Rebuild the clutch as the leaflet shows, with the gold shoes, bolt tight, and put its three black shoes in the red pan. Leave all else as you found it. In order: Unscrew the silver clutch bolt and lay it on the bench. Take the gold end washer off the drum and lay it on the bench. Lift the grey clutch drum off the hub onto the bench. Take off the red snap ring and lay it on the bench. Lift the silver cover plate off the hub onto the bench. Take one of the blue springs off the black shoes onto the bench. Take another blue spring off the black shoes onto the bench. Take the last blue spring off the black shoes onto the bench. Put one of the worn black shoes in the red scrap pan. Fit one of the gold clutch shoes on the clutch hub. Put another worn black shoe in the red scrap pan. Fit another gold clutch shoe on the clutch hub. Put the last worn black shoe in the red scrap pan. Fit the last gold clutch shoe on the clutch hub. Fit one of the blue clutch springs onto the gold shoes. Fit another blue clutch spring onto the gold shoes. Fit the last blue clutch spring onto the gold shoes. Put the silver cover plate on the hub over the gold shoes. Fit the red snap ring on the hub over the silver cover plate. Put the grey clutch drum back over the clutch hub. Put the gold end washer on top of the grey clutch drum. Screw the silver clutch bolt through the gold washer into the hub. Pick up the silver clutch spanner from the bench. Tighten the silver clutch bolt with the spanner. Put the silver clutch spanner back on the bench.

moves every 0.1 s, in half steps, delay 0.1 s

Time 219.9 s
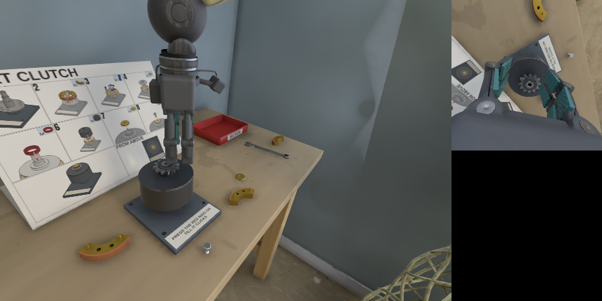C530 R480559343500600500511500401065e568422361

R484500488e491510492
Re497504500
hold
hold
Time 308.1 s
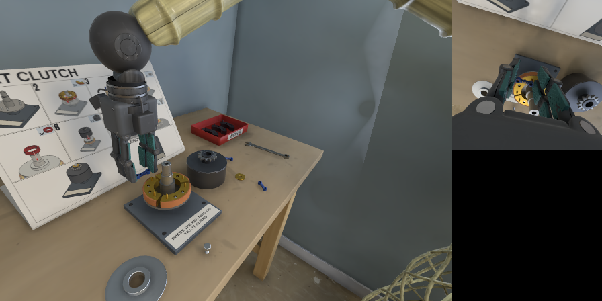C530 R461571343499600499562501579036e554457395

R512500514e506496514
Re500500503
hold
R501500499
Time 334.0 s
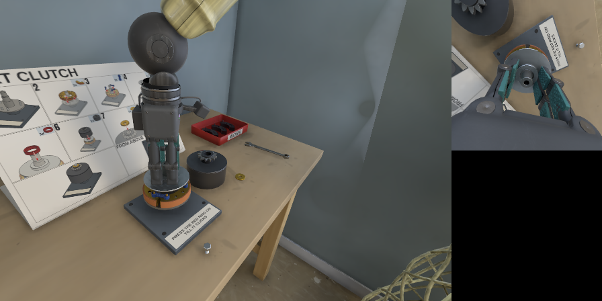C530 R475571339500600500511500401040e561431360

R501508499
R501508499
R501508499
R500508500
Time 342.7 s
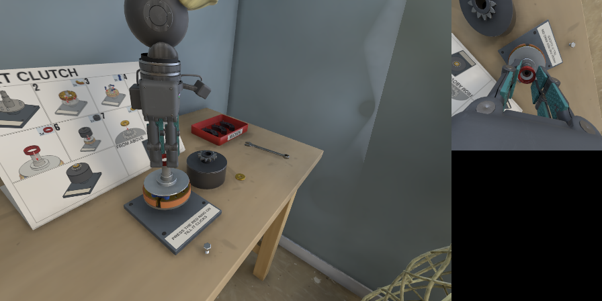C530 R475561339500600500511500401030e565426361

R501510499
R500508500
R500508500
R500510500
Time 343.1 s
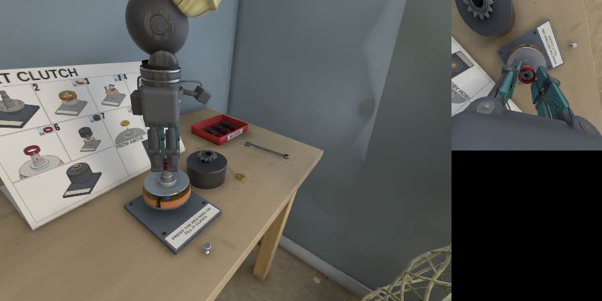C530 R475563339500600500511500401030e564427360

R501512499
R501510499
R501510499
R500510500
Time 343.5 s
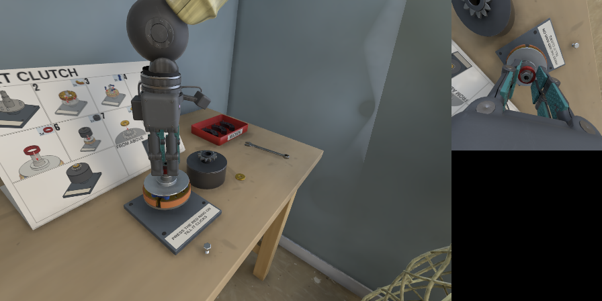C530 R475566339500600500511500401030e563428360

R500510500
R500510500
R501510499
R501510499
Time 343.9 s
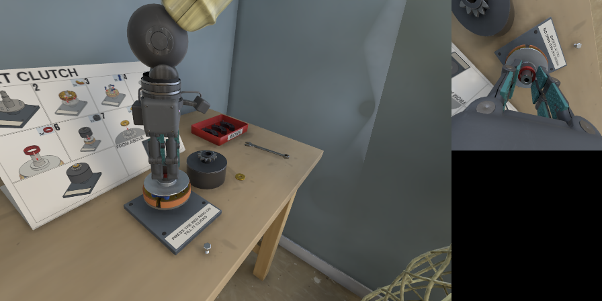C530 R475568339500600500511500401030e562430360

R501510499
R500510500
R500510500
R501510499
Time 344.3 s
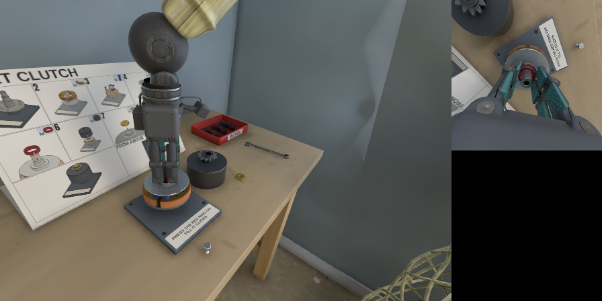C530 R475570339500600500511500401030e561431359

R501516499
R501520499
R501524499
R501528499
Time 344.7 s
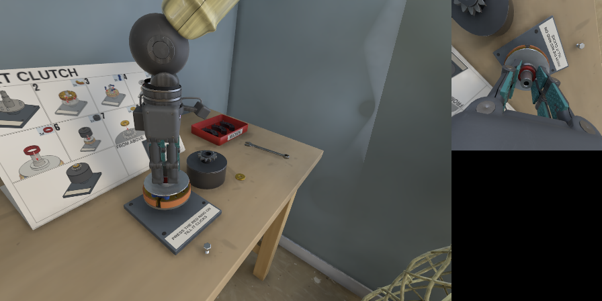C530 R475570339499600500511500401030e561431359

R501530499
hold
R497504500
R499504499
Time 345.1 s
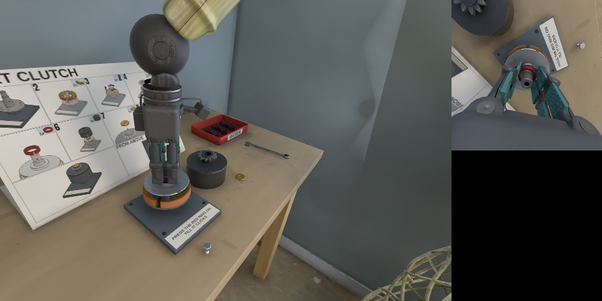C530 R475571339499600500511500401030e561431359

hold
hold
hold
hold
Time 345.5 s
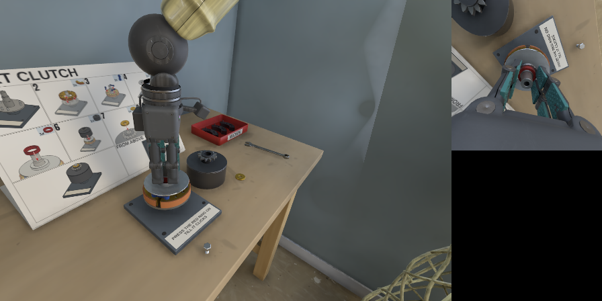C530 R475571339500600500511500401030e561431359

R500500497
R501496499
hold
hold
R501498499
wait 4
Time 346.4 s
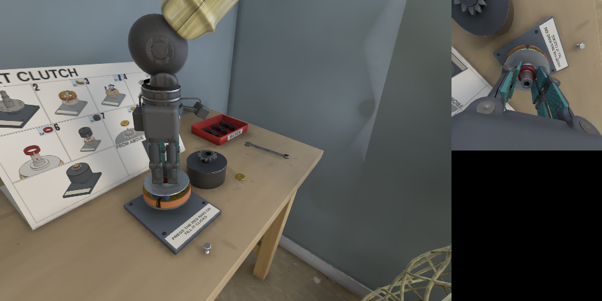C530 R475571339500600500511500401030e561431359

hold
hold
hold
R501498499500500500515
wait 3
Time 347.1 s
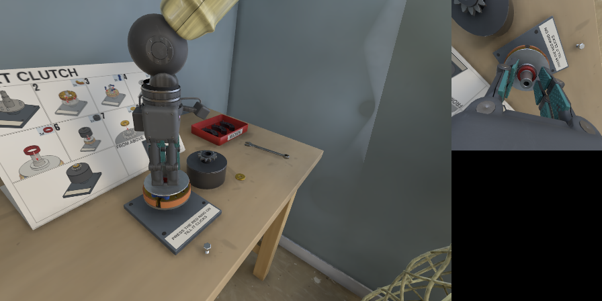C530 R475571339500600500511500401046e561431359

R500496500
R500478500
R501458501500500500519
R506446505
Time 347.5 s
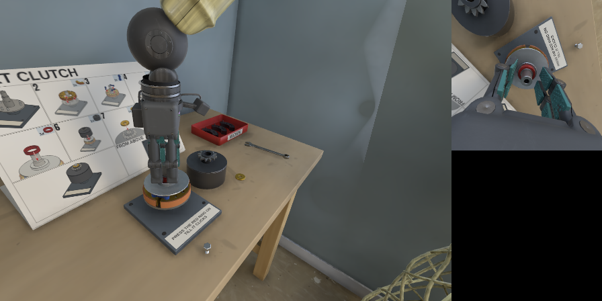C530 R475568339500600500511500401049e562430359

R512450516
R524468539
R538490562
R550514584
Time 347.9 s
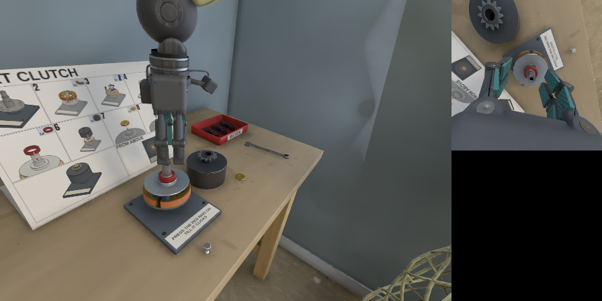C530 R479559345500600500511500401064e567423363

R558534594
R555544591
R549544580
R535532557
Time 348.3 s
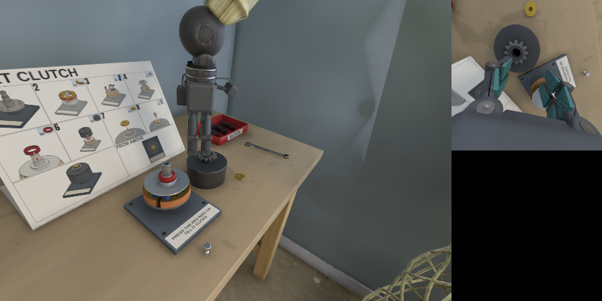C530 R491566364500600500511500401064e572420375

R524520536
R511508515
hold
hold
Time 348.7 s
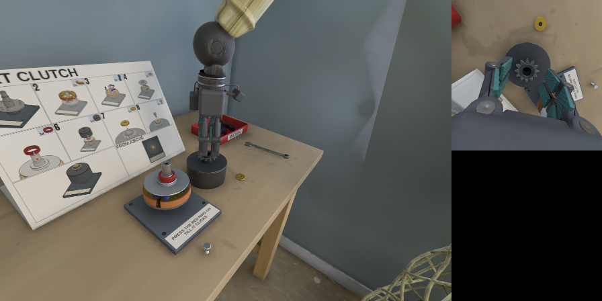C530 R495570371500600500511500401064e573421381

R501510499
R501520499
R499528499
R499528499
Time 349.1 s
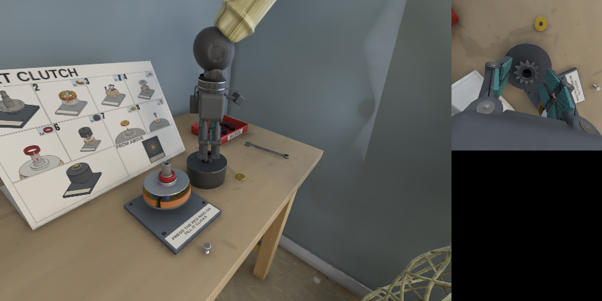C530 R495573371500600500511500401064e571422380

R501524499
R501514499500500500477
R500506500
hold
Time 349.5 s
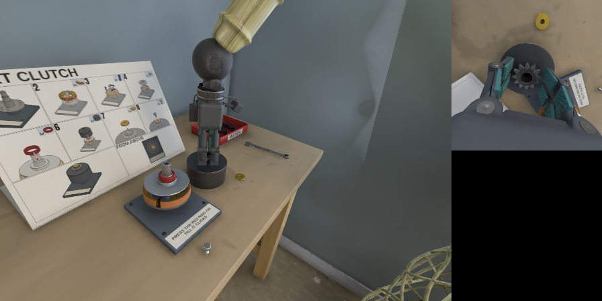C530 R495578371500600500511500401051e569425380

hold
R500498500
R500484500
R499468499
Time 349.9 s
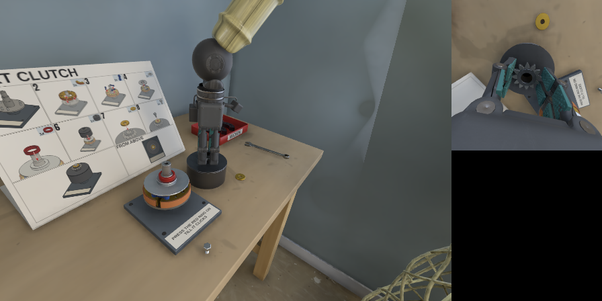C530 R495578371501600500511500401050e569425380

R498448493e524474509
R495432485e527470506
R489428476e525470493
R480428465e522472482
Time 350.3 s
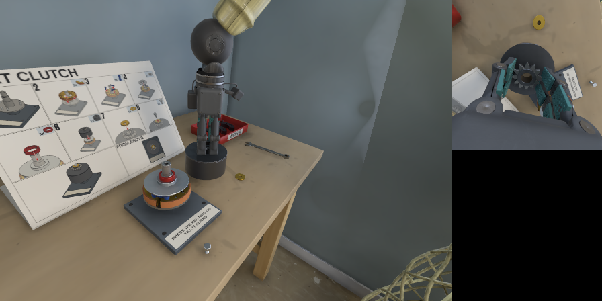C530 R494569370501600500511500401050e573421381

R473422453e519474474
R465412443
R460410434
R459420427
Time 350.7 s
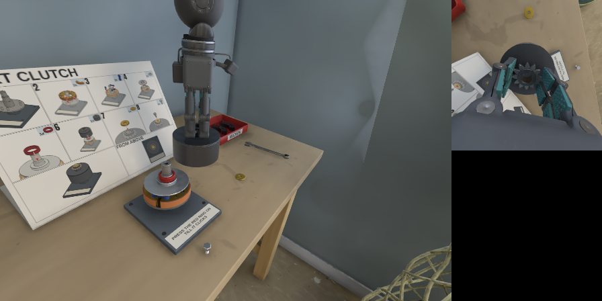C530 R487551359501600500511500401050e577415375

R456446421
R454474423
R462500438
R476518459
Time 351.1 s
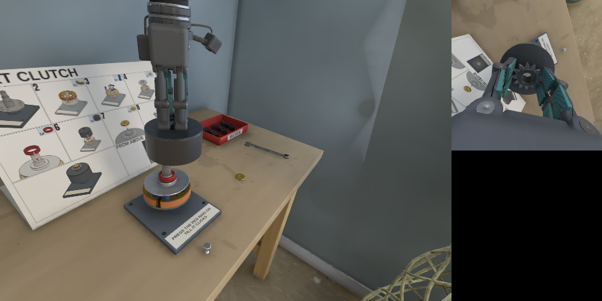C530 R477542343501600500511500401050e575415365

R491532481
R500540494
R503544500
R501542501
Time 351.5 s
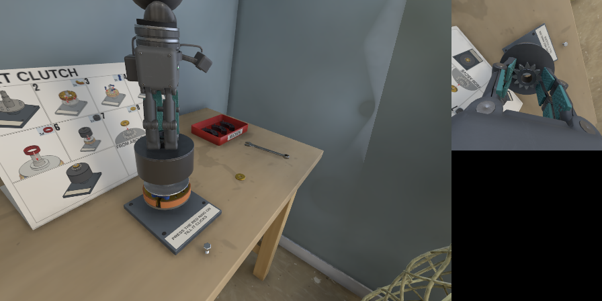C530 R475551339500600500511500401050e570420360

R500536500
R501528499
R503512500
R503498500
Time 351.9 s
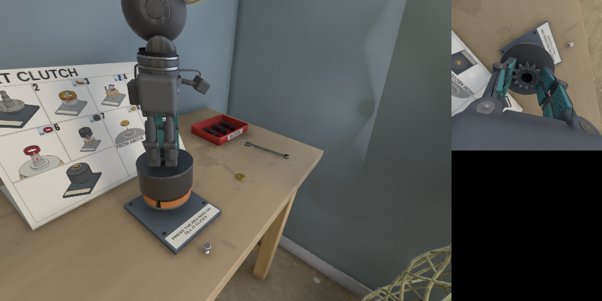C530 R475559339501600500511500401050e566425359

hold
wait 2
R501494499
R503492497
hold
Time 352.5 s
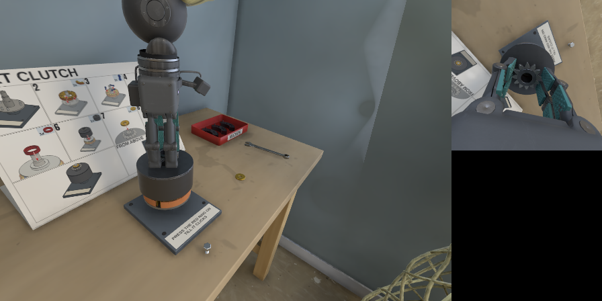C530 R475559339500600500511500401050e566425359

hold
hold
hold
R503498500
R503502500
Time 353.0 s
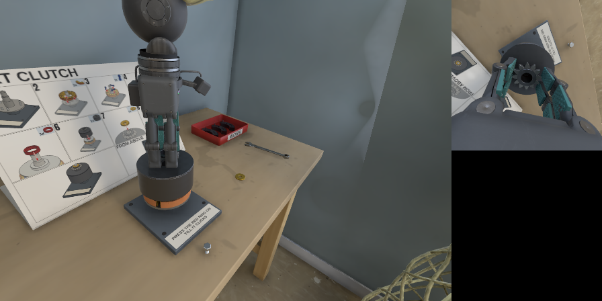C530 R475559339500600500511500401050e566425359

R503504500
R500504500
R501506499
R501506499
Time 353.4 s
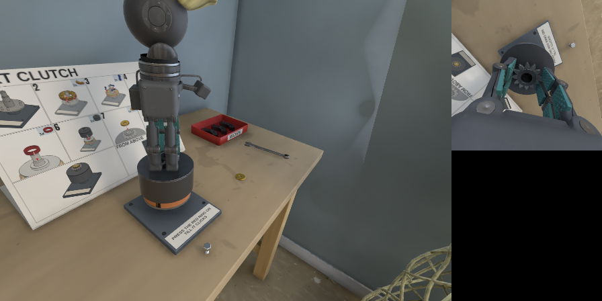C530 R475561339500600500511500401050e565426359

R501504499
R501502499
R501502499
R501504499
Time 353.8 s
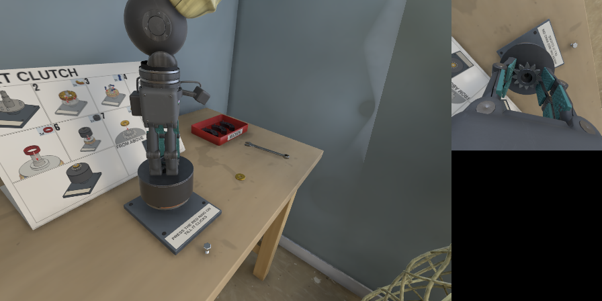C530 R475564339501600500511500401050e564427359

R501504499
R503504500
R503504500
R501504499
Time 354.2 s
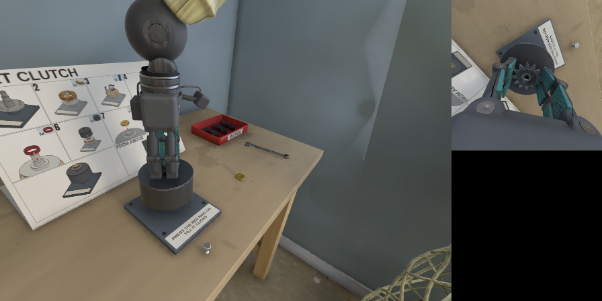C530 R475566339500600500511500401050e563428359

R501502499
hold
R501494499
hold
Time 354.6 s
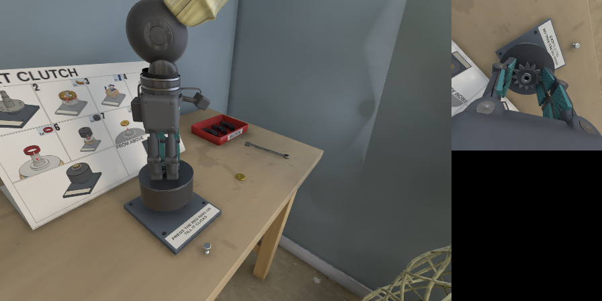C530 R475566339500600500511500401050e563428359

hold
hold
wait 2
R501500499500500500514
hold
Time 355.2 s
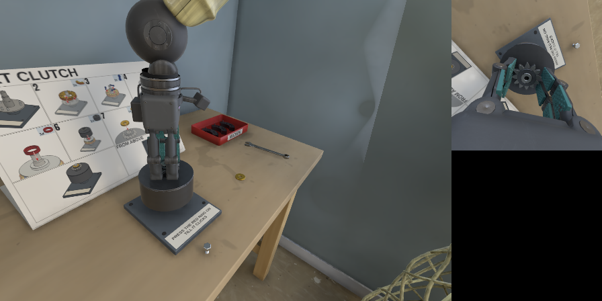C530 R475566339500600500511500401050e563428359

hold
hold
R500492500
R501476501
